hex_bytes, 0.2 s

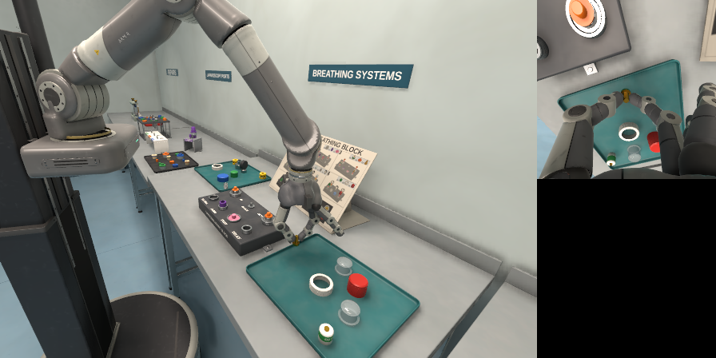R 97 419 592, 4 100 1, 96 -4 26, 7, tips 0 -17 175, 30 118 162, 0 14 178, -30 118 162. Base. Camera 487, 2 39 92, 100 -4 0

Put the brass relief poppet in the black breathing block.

8C86A468B7FA7F88B5FFF80081D7FE8007AC8408007F48028007C1834800800800
